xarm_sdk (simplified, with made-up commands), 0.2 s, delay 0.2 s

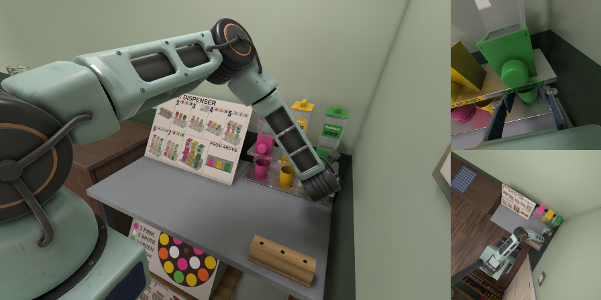R 684 -292 68, 87 0 -49, 0 -100 0, 53. Base. Camera -32 -270 506, 80 37 -48, 45 -89 5
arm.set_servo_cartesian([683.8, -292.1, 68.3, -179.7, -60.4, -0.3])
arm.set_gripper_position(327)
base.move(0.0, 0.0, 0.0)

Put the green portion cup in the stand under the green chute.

arm.set_servo_cartesian([683.8, -291.9, 61.7, -179.1, -60.8, -0.8])
arm.set_gripper_position(267)
